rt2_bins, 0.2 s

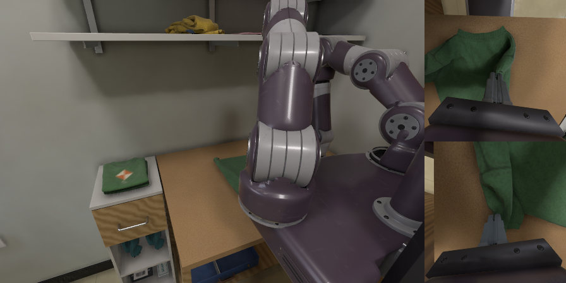R 284 -183 798, 0 0 -100, 86 50 -1, 2. L 279 54 862, 0 0 -100, 15 99 0, 3. Base. Camera -170 399 1322, 83 -31 -46, -35 -94 0

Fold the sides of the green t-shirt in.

0 128 128 128 128 128 128 255 129 114 121 128 129 113 255 128 128 128
